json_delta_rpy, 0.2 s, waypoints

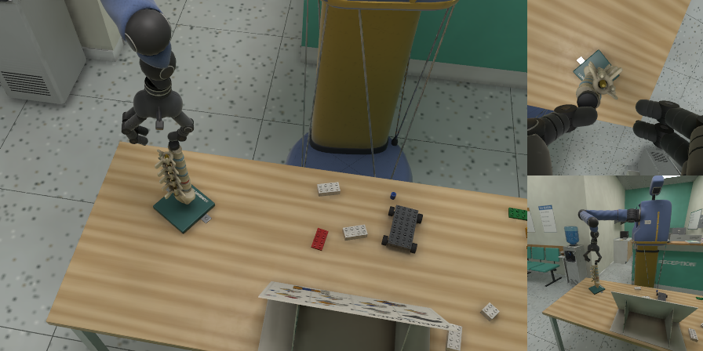R 523 -580 301, 2 -16 -99, 14 -98 16, 46, tips 0 -34 160, 15 35 161, -15 35 161. Base. Camera 1377 -249 1415, -56 -5 -83, -6 100 -1

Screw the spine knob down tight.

{"arm": {"position": {"x": 6.5, "y": 11.1, "z": -3.6}, "rotation": {"roll": -0.4, "pitch": 0.0, "yaw": 7.5}, "grip": 0.34, "thumb": {"thumb_x": 0.0, "thumb_y": -5.4, "thumb_z": 2.3}, "index": {"index_x": 0.0, "index_y": 0.1, "index_z": -0.1}, "middle": {"middle_x": 0.0, "middle_y": 0.1, "middle_z": -0.1}}, "base": {"forward": -0.1, "left": 0.0, "turn_left": 0.0}}
